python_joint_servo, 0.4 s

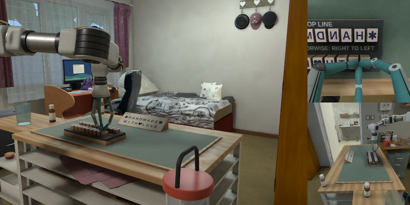R joints 95 119 -106 113 -97 80 -22, 211 -557 78, 0 0 -100, -96 -29 0, 1, tips 0 -7 199, 6 4 200, -6 3 200. Torso joints 524. Base. Camera -964 -631 398, 98 -14 -17, -14 -99 0
arm.servo_j([1.650, 2.081, -1.852, 1.975, -1.696, 1.389, -0.381])
arm.gripper.move(0.001)
arm.move_thumb(0.000, -0.007, 0.199)
arm.move_index(0.006, 0.004, 0.200)
arm.move_middle(-0.006, 0.003, 0.200)
torso.move(0.524)
base.move(0.000, 0.000, 0.000)

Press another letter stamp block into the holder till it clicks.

arm.servo_j([1.639, 2.040, -1.914, 1.961, -1.714, 1.320, -0.346])
arm.gripper.move(0.000)
arm.move_index(0.006, 0.003, 0.200)
arm.move_middle(-0.006, 0.004, 0.200)
